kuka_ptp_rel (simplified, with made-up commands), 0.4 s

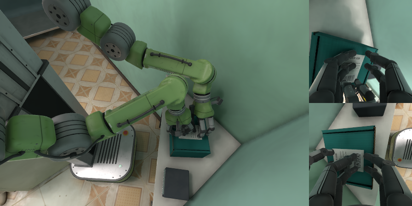R joints -29 -12 38 77 129 114 -11, 475 -42 123, 26 -12 -96, -96 -3 -26, 14, tips 19 -15 147, 18 15 147, -18 16 147, -18 -15 147. L joints -15 -2 52 40 53 -85 144, 561 -45 127, 19 -51 -84, 28 -79 54, 20, tips 18 18 147, 18 -18 146, -18 -19 146, -18 18 147. Torso joints 751. Base. Camera 352 -270 701, 1 52 -85, 100 5 4

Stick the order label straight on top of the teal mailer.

R: PTP_REL {A1 -0.05, A2 -0.46, A3 0.03, A4 0.38, A5 0.02, A6 -0.05, A7 0.09}
R: SET_middle({middle_x 0.0, middle_y -1.2, middle_z 0.6})
L: GRIP(35.5)
L: SET_middle({middle_x 0.0, middle_y 1.0, middle_z 0.5})
